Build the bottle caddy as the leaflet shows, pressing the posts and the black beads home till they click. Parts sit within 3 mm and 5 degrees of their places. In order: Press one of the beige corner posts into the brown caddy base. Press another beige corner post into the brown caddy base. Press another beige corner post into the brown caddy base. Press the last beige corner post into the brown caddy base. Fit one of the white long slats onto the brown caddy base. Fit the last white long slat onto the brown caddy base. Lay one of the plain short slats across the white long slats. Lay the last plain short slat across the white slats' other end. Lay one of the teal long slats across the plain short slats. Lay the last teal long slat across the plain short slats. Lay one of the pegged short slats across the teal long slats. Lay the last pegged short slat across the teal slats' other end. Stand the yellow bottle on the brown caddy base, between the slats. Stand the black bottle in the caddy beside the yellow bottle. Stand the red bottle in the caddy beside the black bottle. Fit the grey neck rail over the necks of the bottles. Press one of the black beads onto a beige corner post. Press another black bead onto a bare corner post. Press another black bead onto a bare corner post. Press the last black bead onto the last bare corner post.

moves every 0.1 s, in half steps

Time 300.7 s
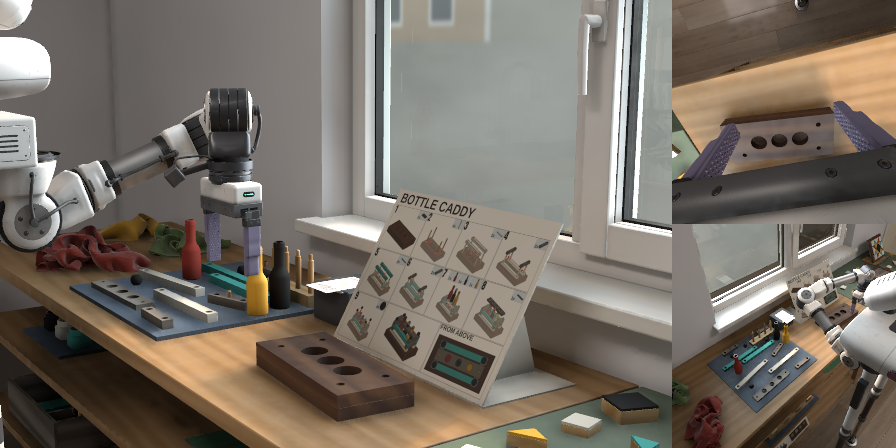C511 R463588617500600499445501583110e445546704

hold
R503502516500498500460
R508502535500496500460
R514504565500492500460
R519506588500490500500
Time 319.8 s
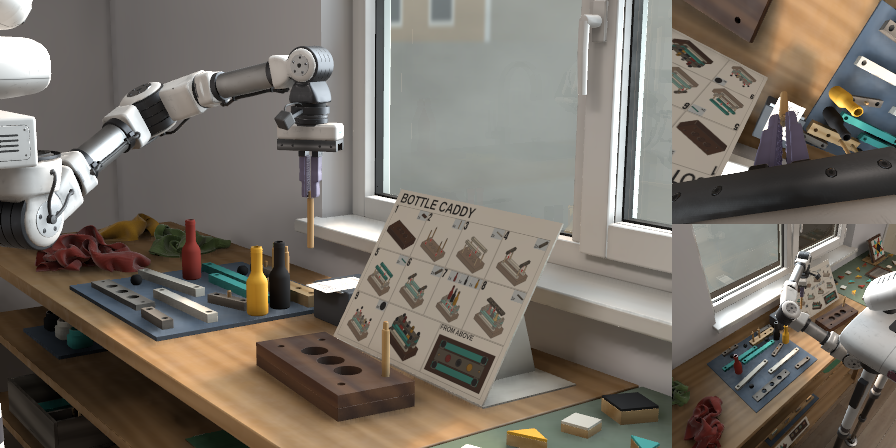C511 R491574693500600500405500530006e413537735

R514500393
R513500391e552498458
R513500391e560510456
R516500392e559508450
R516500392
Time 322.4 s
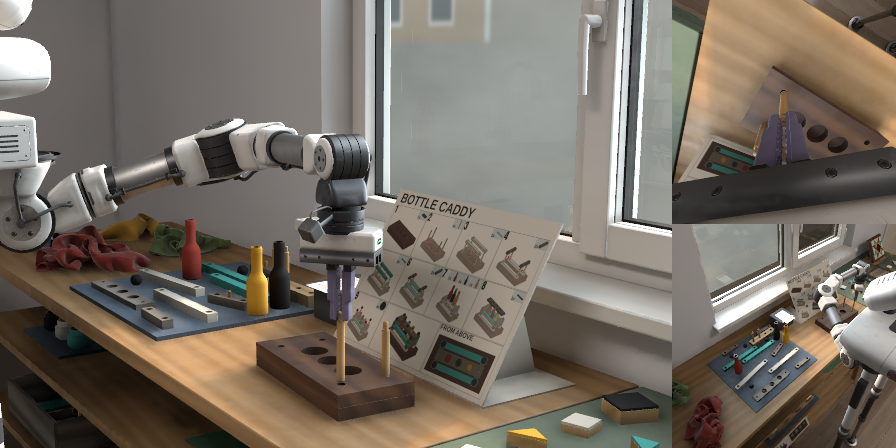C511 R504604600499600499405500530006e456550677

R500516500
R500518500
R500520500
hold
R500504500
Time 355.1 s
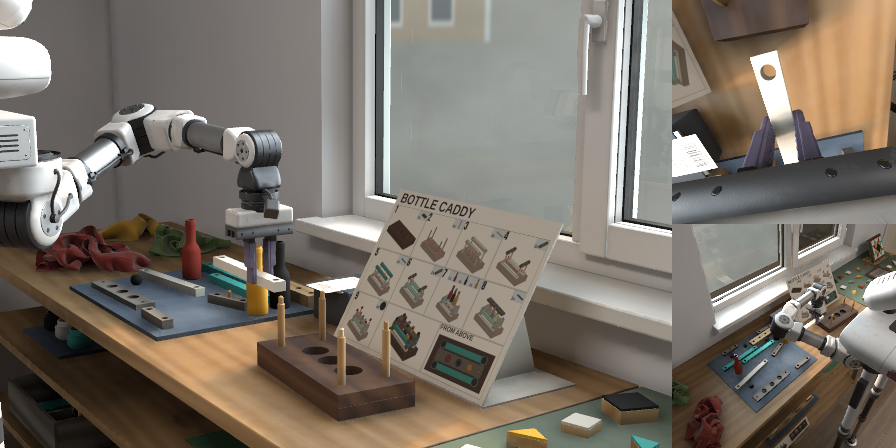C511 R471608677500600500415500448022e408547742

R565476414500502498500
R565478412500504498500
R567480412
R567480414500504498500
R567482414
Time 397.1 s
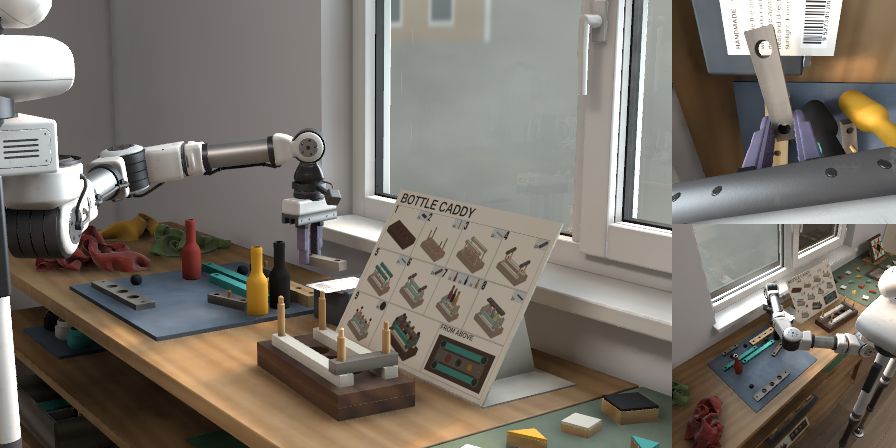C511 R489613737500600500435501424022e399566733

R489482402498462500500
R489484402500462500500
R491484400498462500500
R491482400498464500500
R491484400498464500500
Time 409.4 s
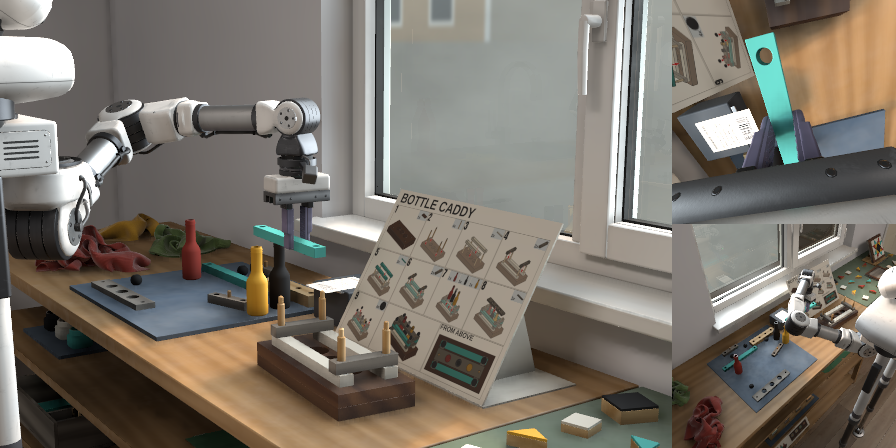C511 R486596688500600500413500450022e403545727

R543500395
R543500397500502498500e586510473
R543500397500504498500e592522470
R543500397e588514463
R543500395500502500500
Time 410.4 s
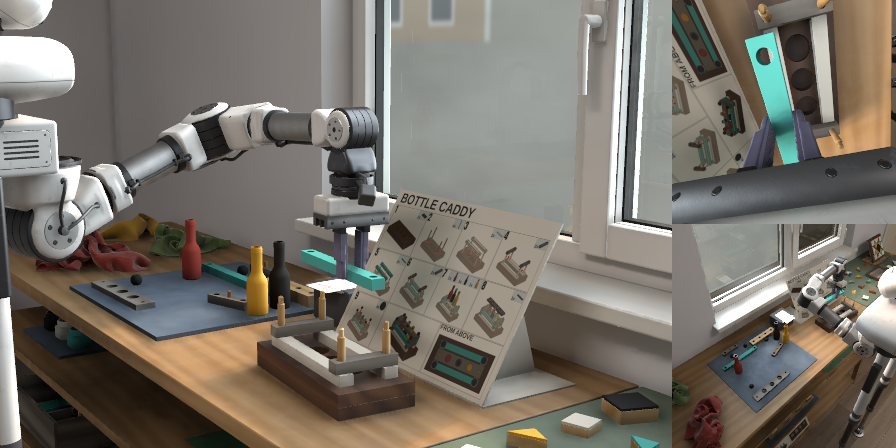C511 R508596635500600499412499453022e447545701

R531526426
R519534455
R508534482
R502524498
R500508500498502500500
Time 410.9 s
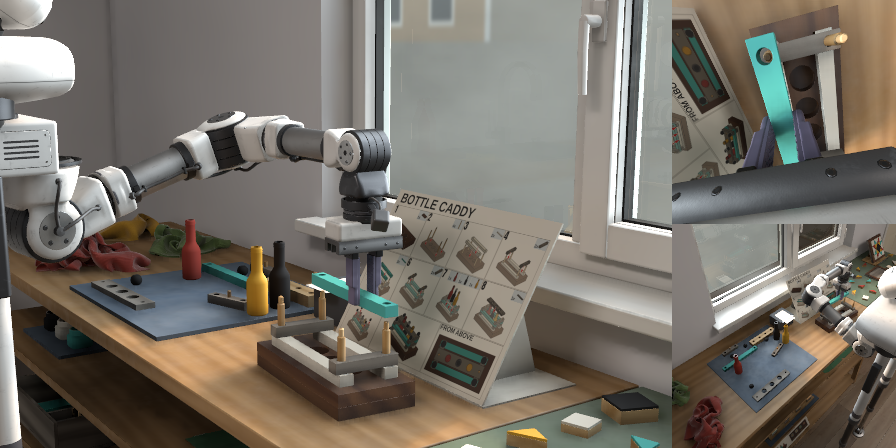C511 R513604624500600499411500454022e455548693

hold
R500498500500500500500
R500502502
R501510504
R501518506
R501524504
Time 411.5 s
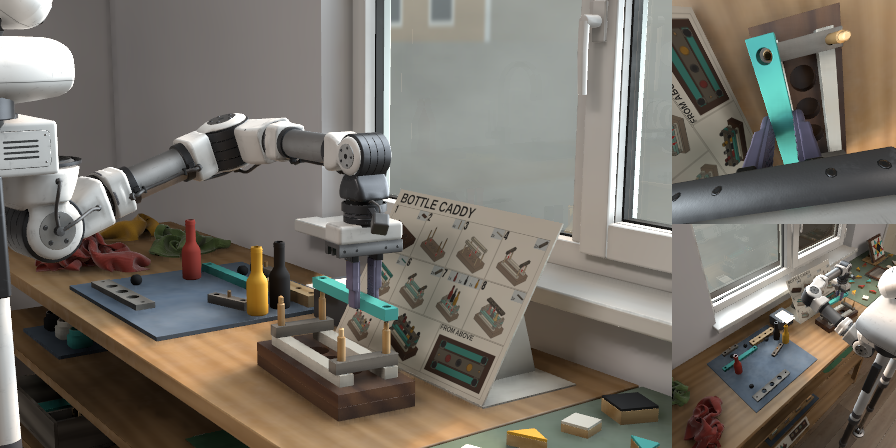C511 R513606624500600499411500454022e455549694

R500526502
R500524500
R500518500
R500510500
hold
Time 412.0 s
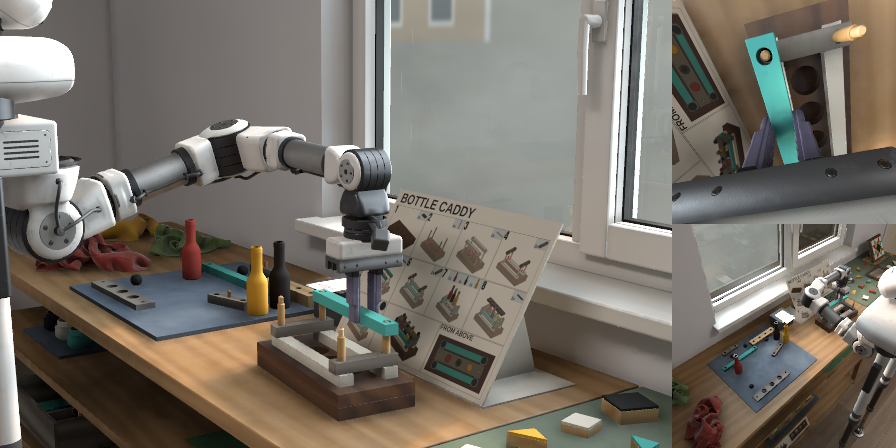C511 R513611625500600499411500454022e455552694

hold
hold
R500516500
R500530498
R500536498
R500530500
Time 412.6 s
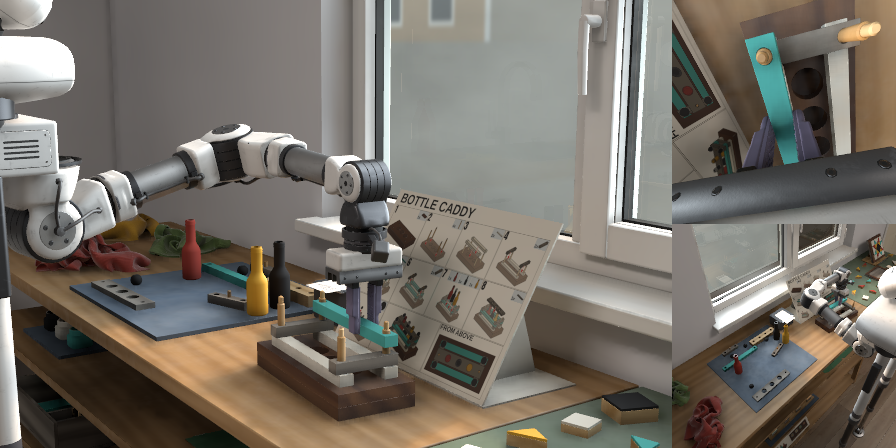C511 R513616624500600499411500454022e456554695

R500516500
hold
R500500500
hold
R500500500498500498500
hold
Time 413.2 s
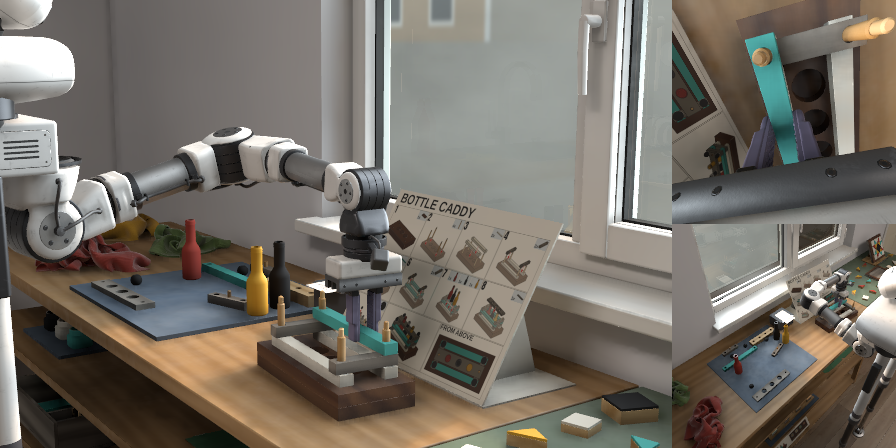C511 R513619624500600499411500454022e456555695

R500502500500500500515
hold
hold
hold
hold
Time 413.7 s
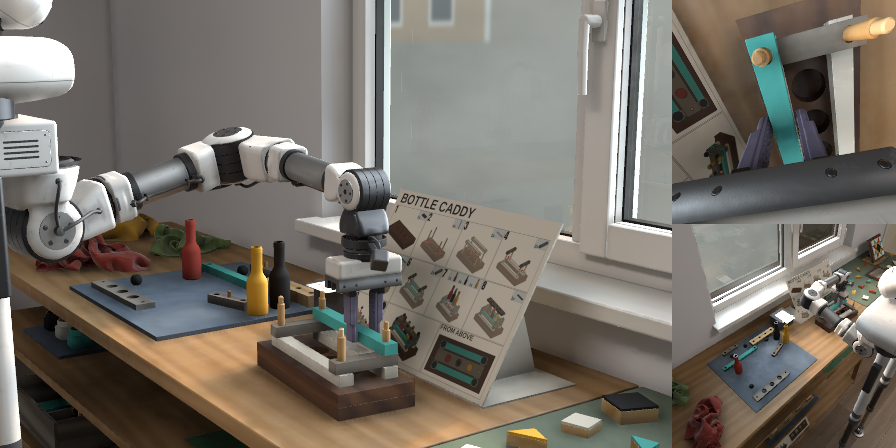C511 R513619624500600499411500454029e456555695

hold
hold
hold
R502482500
R500462502
R493438516
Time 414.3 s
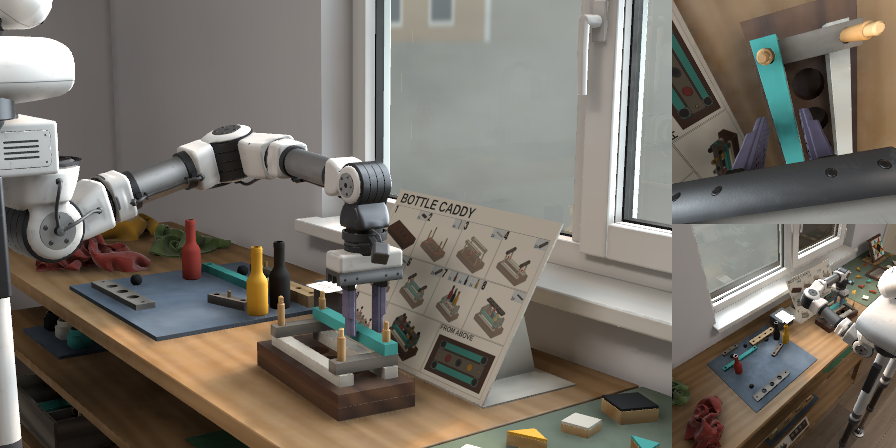C511 R513616624500600499411500454037e455553695

R485424536
R475440565500498500500
R466466589
R462484600
R461488603500498500500
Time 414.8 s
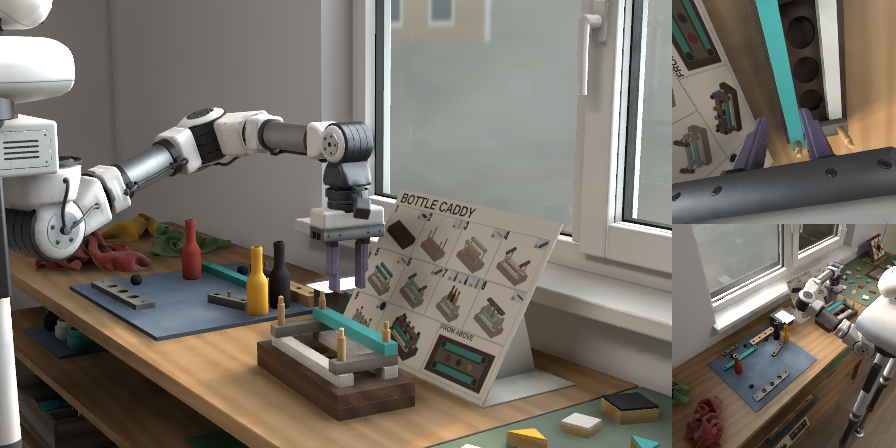C511 R506602643501600499412500453037e442547707

R459492605
R459492605500498502500
R461494605500498502500
R461494603
R459494603500498502500
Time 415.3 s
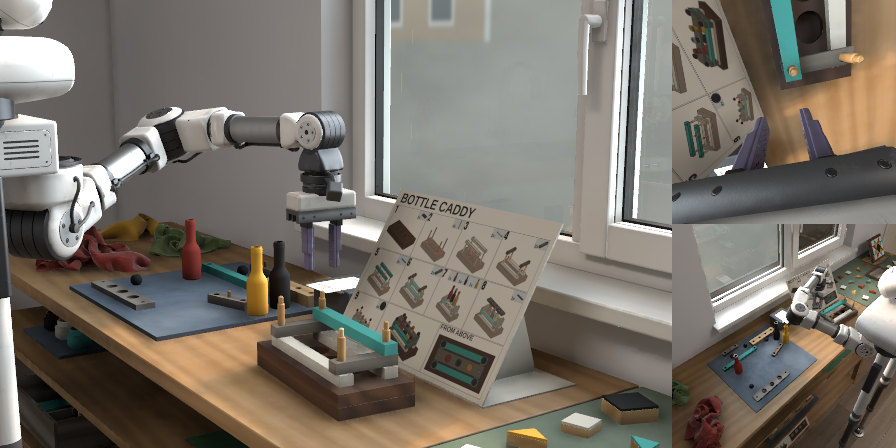C511 R495600671501600499412500452037e420548722

R461492605
R461492605500498500500
R461494605
R461494603502498502500
R461494603
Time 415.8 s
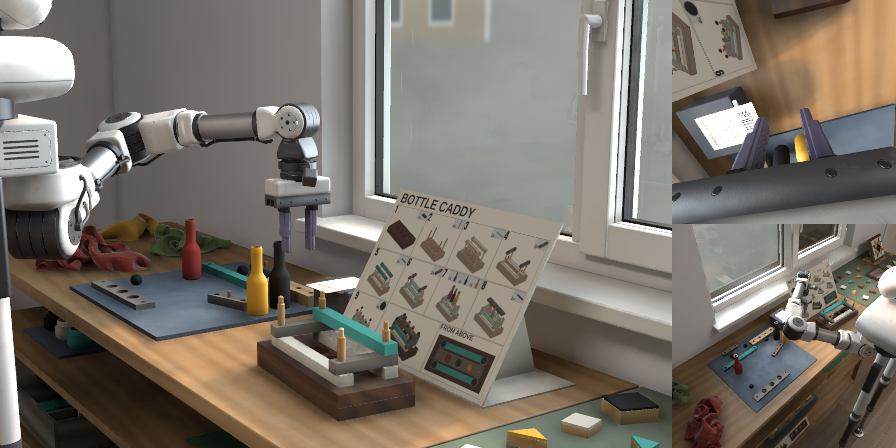C511 R484598698500600499413500450037e400551729

R461494603500498500500
R461494605500498500500
R461494605
R461498605500498502500
R461506603500496500500
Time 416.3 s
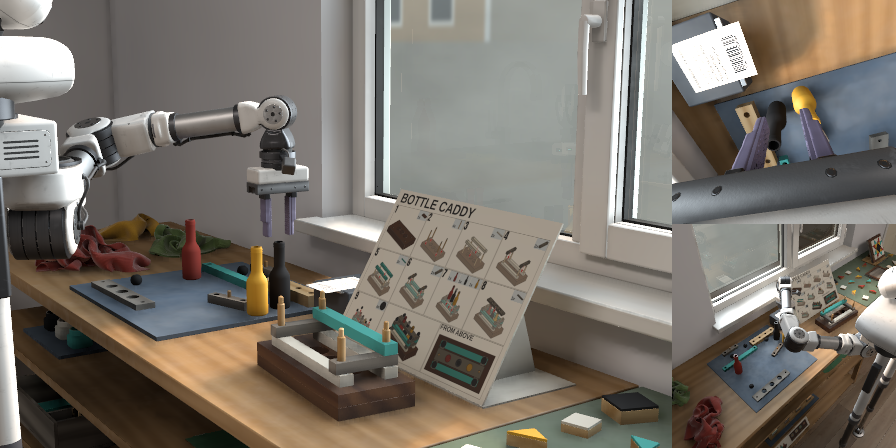C511 R475597723500600499414500449037e385554732

R461514603
R462526600502498500500
R463538596
R463544596502498502500
R463544596
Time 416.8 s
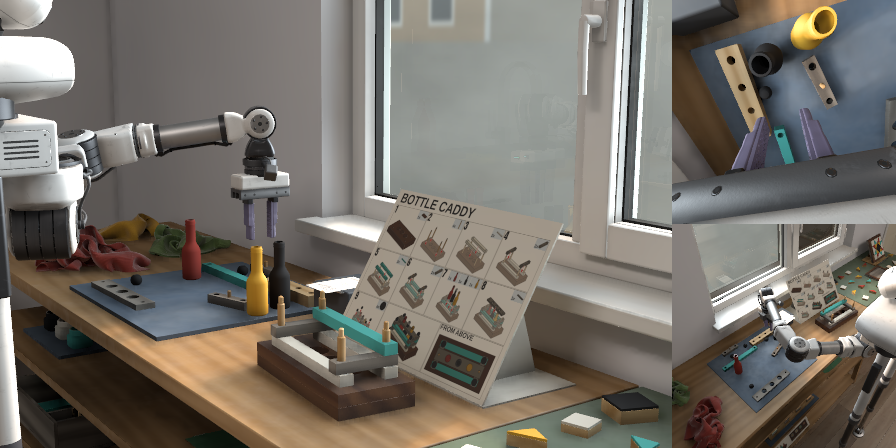C511 R463604753500600499415500447037e376560733

R463544596500498500500
R463544596
R463546596502498500500
R466546591
R472550578502498500500
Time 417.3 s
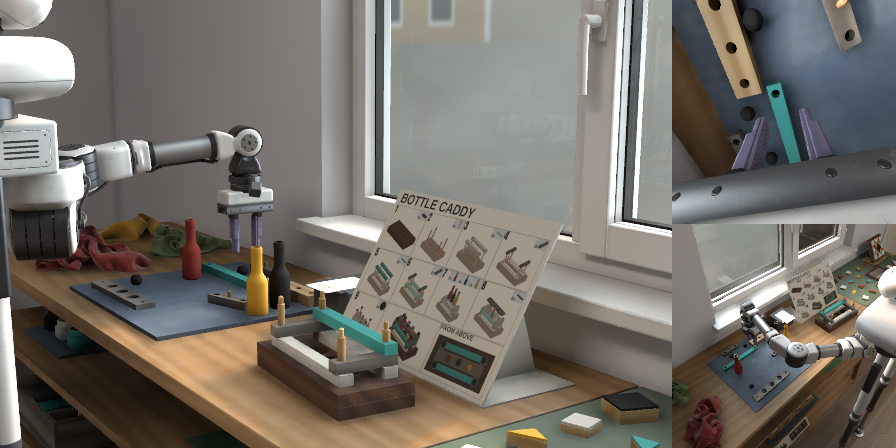C511 R453617778500600499416500446037e375567734

R480554558
R489550533
R497540513
R500522502
R500508500
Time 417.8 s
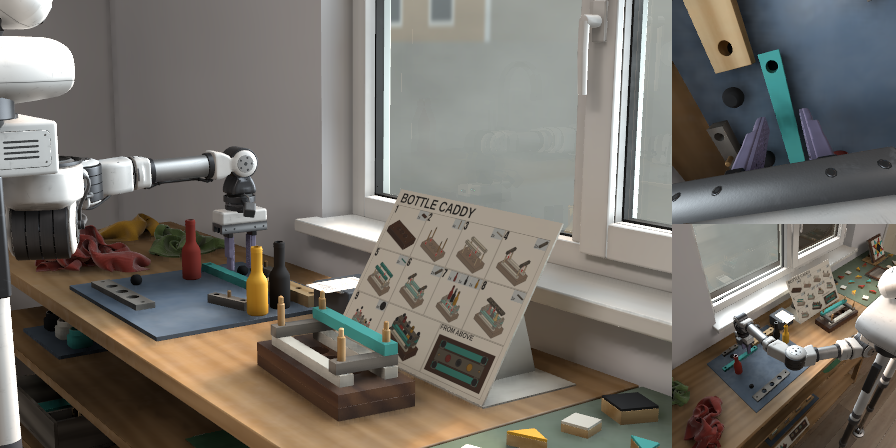C511 R450628787500600500416500446037e376572734

hold
hold
R500514498
R500530498
R500538500
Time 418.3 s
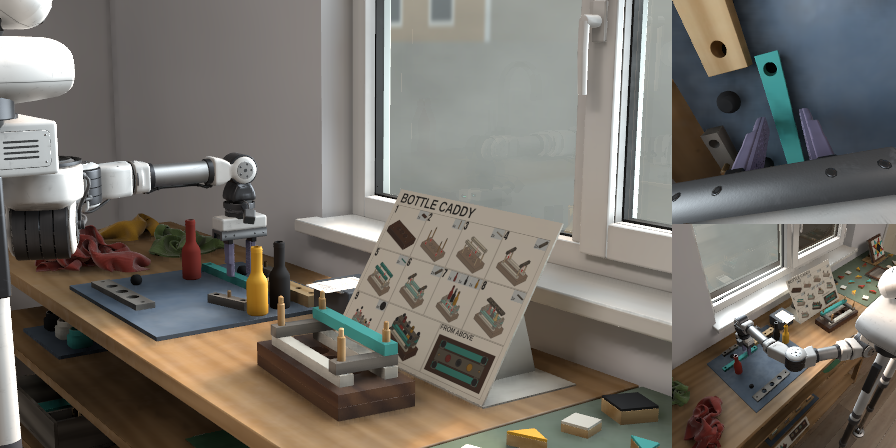C511 R450632786500600500416500446037e376574734

R500534500
R500522500
hold
hold
hold
R500500500500498500463
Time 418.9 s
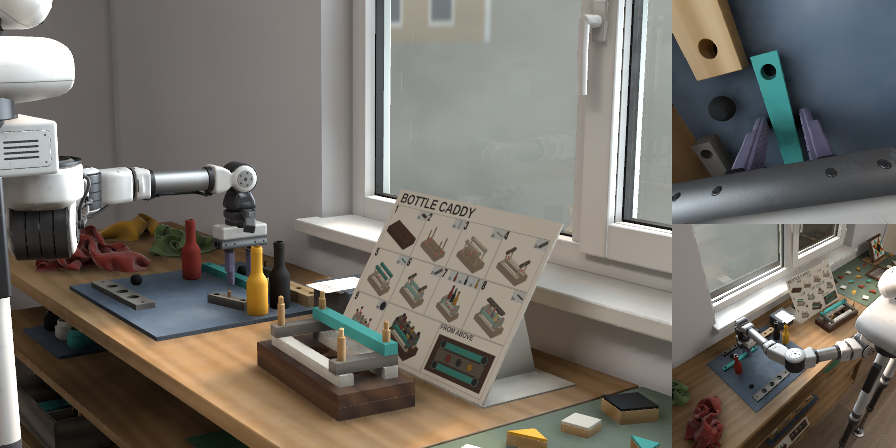C511 R450636786500600500416500446037e376576734

hold
R500500500500500500500
hold
hold
hold
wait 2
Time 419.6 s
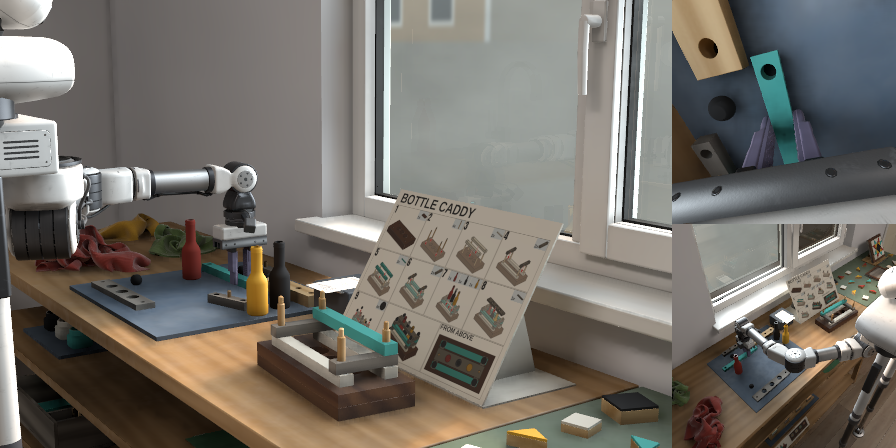C511 R450636786500600500416500445022e376576734

R500484500
R500464498
R503434487
R507416474
R514410452500502500500
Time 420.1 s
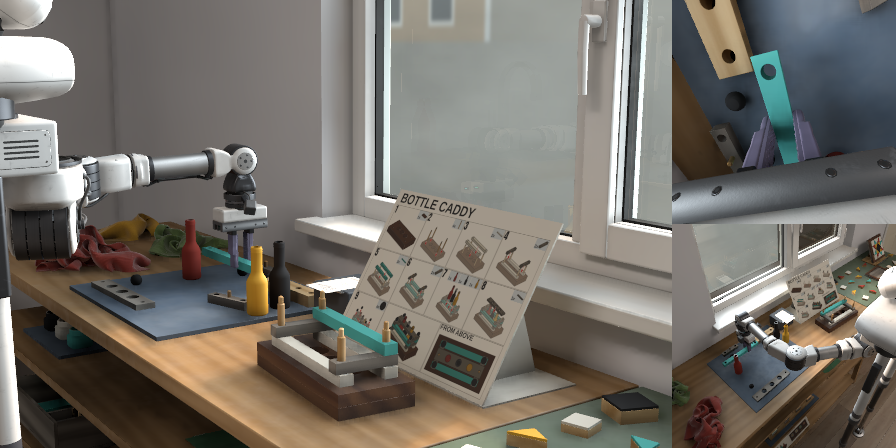C511 R450623784500600500416500445022e375570734

R516420433
R520428422
R521432416498502500500e495470495
R524438411e497474495
R525446407
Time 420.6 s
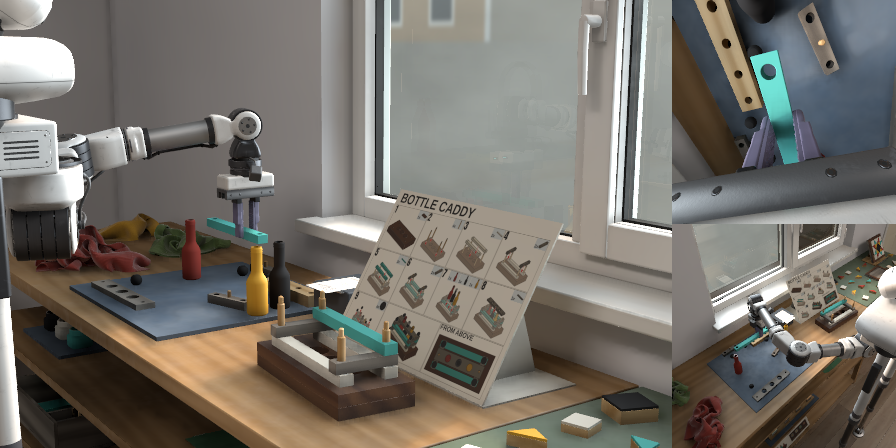C511 R456604763500600500415500447022e372560732

R526456402498502500500
R528466400
R529478398500502500500
R528488394500502500500
R528496392498502500500
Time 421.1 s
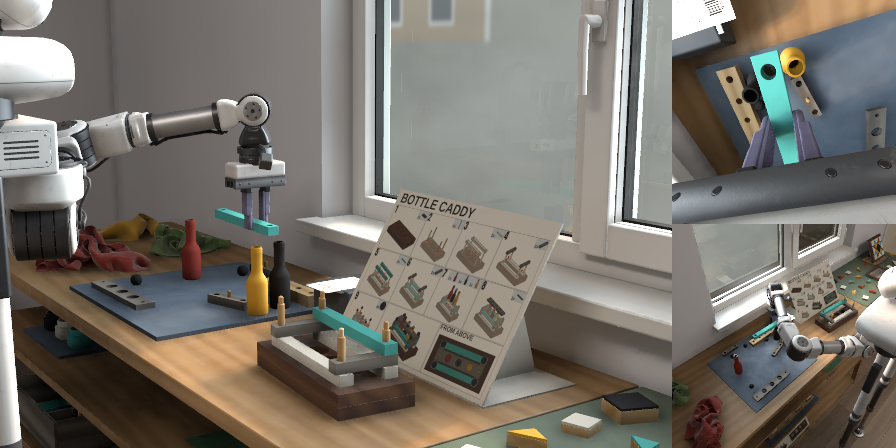C511 R463596736500600501415500448022e375554731

R528498394498502500500
R530500393
R528500394500502500500
R528500394
R528500394498502500500
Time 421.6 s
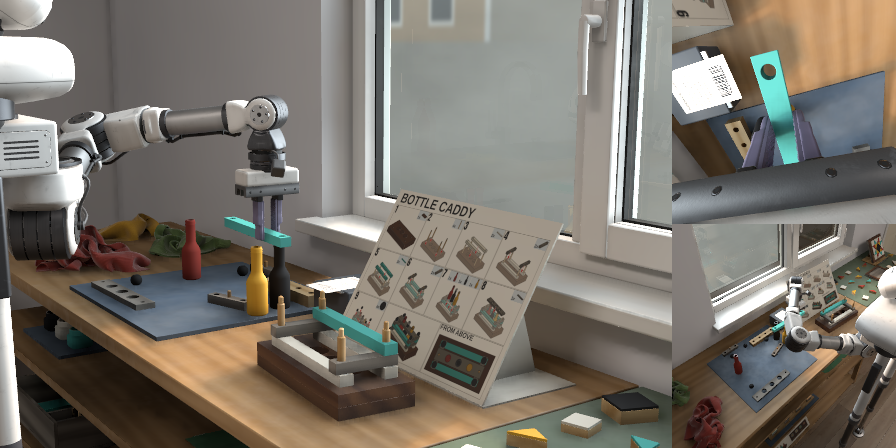C511 R471596708500600500414500449022e385550731

R528500394498502500500
R528500394
R529500396500502500500
R529500396
R529500396
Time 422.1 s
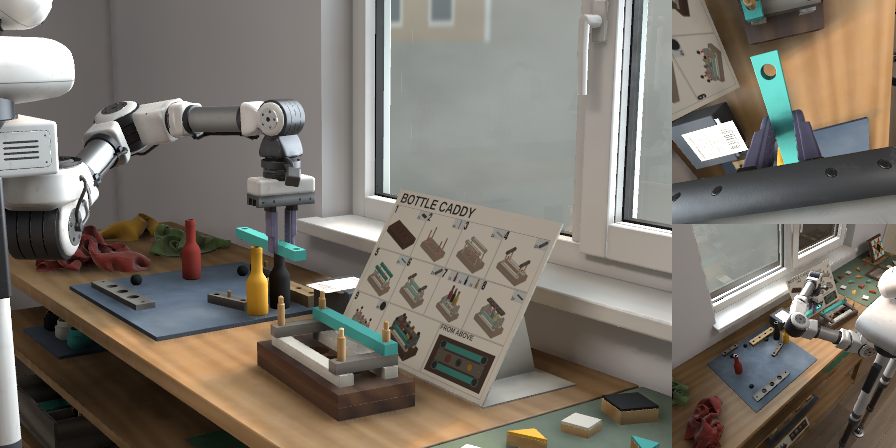C511 R479596679500600500413500451022e403545727

R528500394498502498500
R528500394e590514472
R528500394500502500500e595518467
R528502394500502500500e591502456
R528500394500502500500
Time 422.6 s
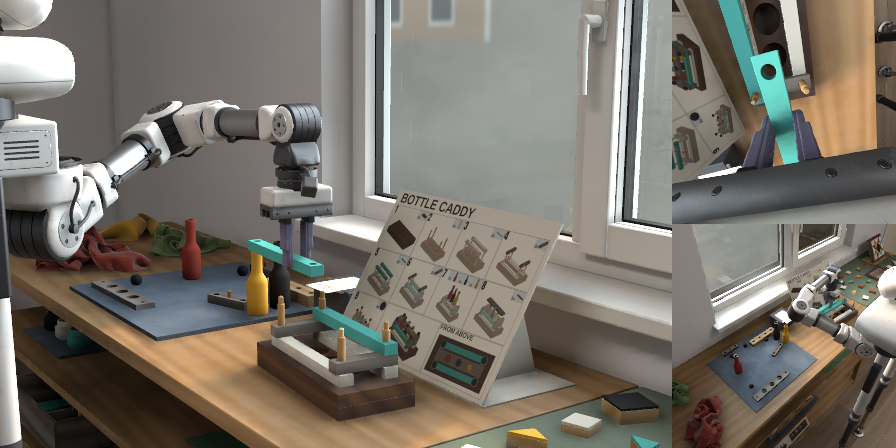C511 R487596651500600500412499452022e426545718

R529500396
R529500396500502498500e587518438
R528500394e586524434
R529504396500502500500
R524516411500502500500
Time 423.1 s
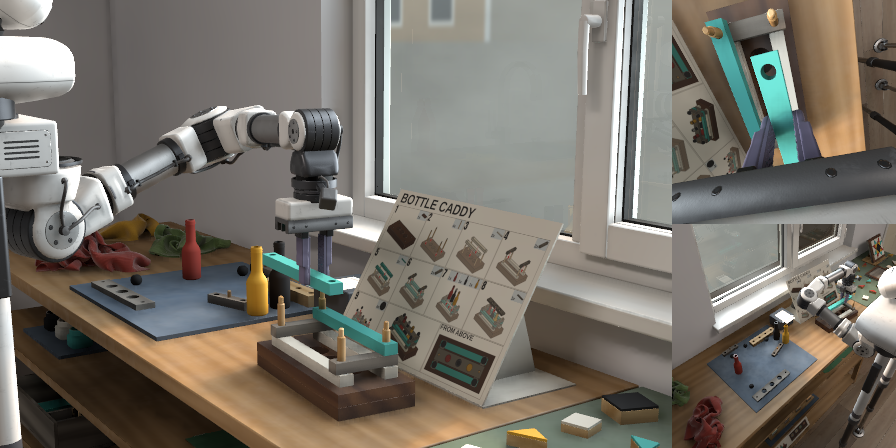C511 R494596625500600499412500453022e449546700

R519528428
R512534459
R504534483
R502522498
R500508500
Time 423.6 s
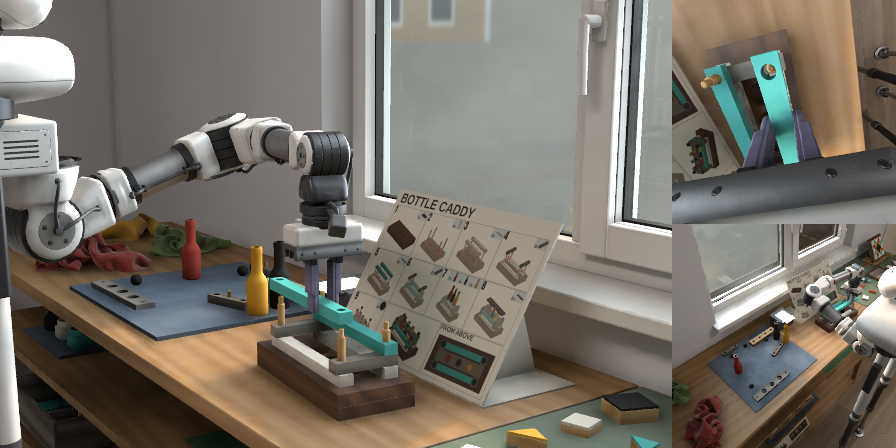C511 R497604612500600499411500454022e455549692

R500500500500502500500
hold
hold
R498508502
R499518504
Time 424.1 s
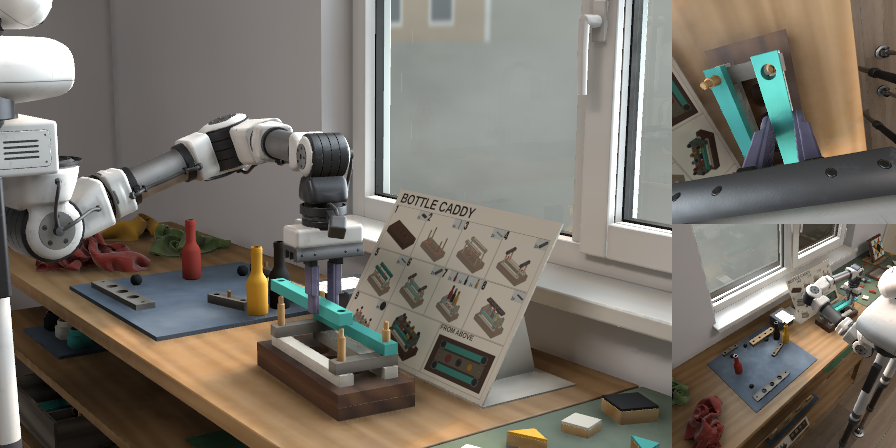C511 R497605612500600499411500454022e455549693

R500526502
R500526502
R500522500
R500518500
hold
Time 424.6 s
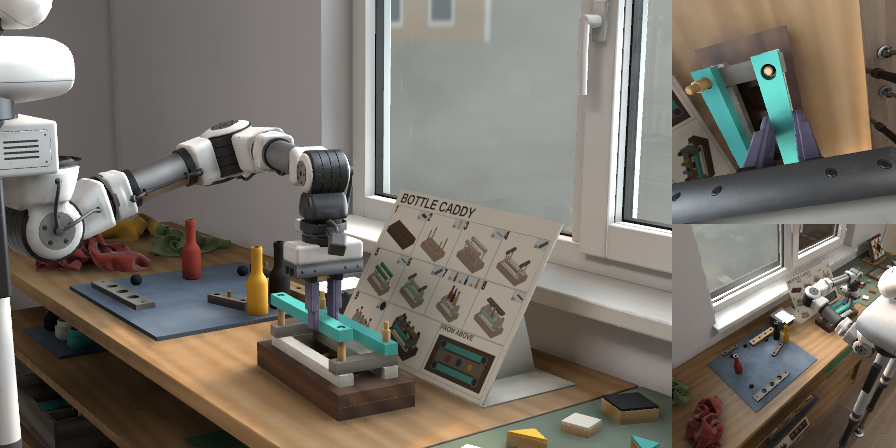C511 R497611613500600499411500454022e456552693

R500504500
hold
hold
R500514500
R500530500
R500536500
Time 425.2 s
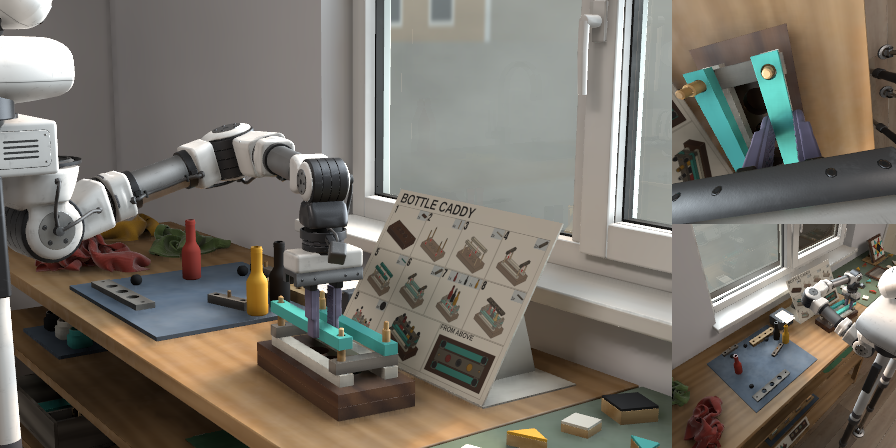C511 R497615613500600499411500454022e456554693

R500530500
R500518500
hold
hold
R500502500500500500515
hold
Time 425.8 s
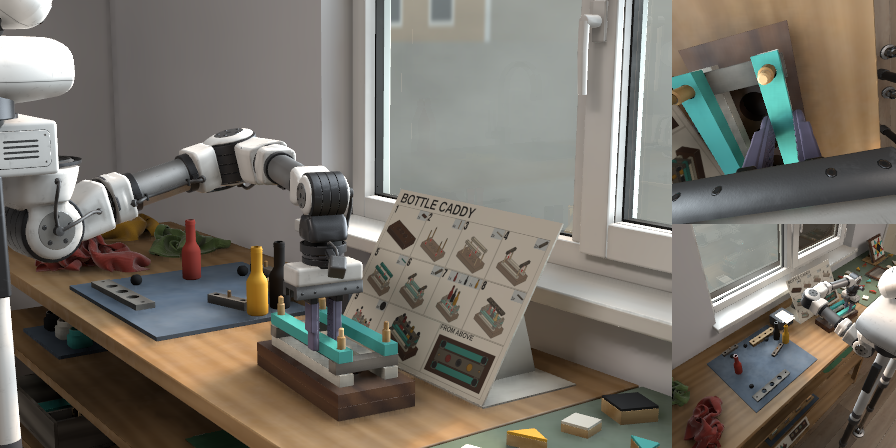C511 R497618613500600500411500454022e457555694

hold
hold
hold
hold
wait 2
R500482500
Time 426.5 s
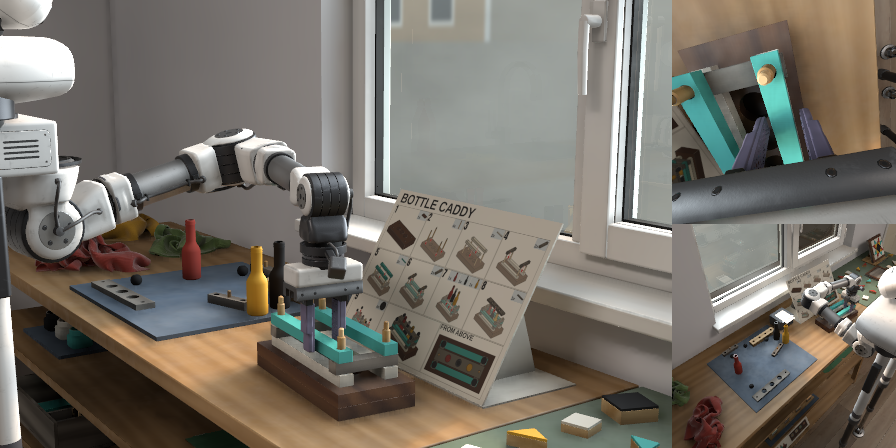C511 R497619613500600500411500454037e457556694

R500462502
R495436513500498500500
R488422531
R476434560500496500500
R465458583500492500500
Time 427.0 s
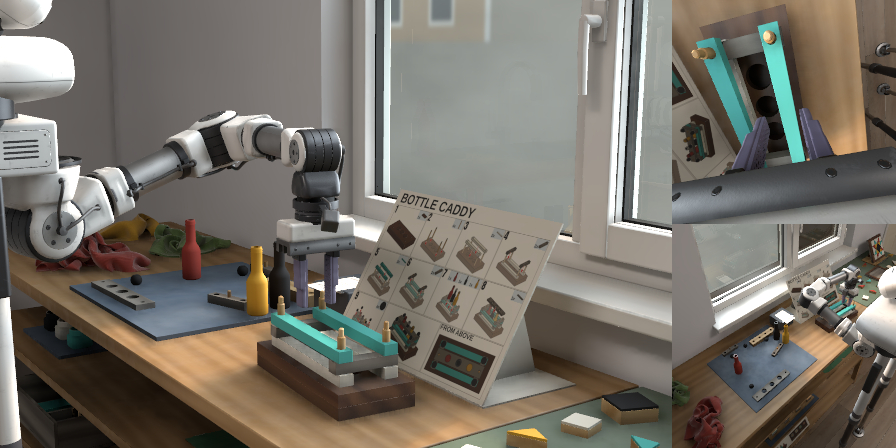C511 R494602622500600499412500452037e450548699

R460478599500492502500
R458486601500492502500
R456490601500492502500
R456490601502492500500e412512566
R459492603502492500500
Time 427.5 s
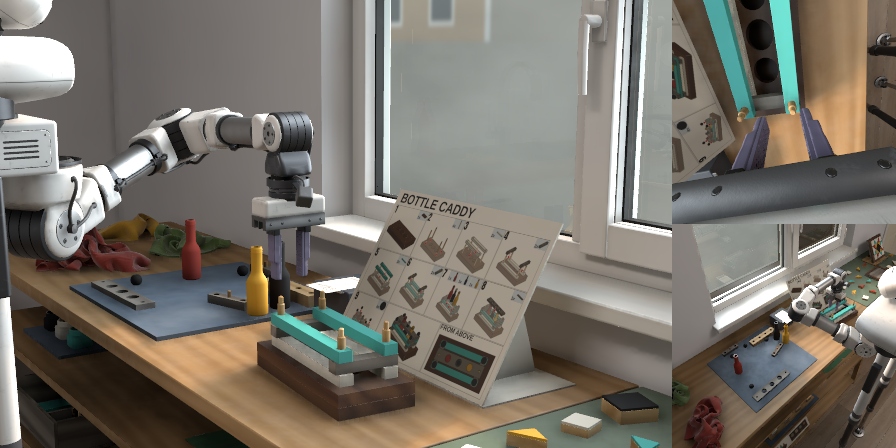C511 R483599646501600500416500446037e428548718

R459494603500492502500
R456494601500492502500
R458494601500490502500
R459494603500490502500
R459494603500492500500
